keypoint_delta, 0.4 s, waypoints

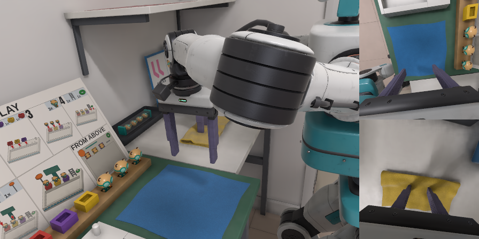R 56 440 937, 0 100 0, 39 0 92, 54. L 8 343 576, 3 100 8, -90 0 44, 90. Base. Camera 459, -3 40 92, 100 8 0

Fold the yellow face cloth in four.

R499504497507499516493499484 L499501500501499500501499500 B500500500
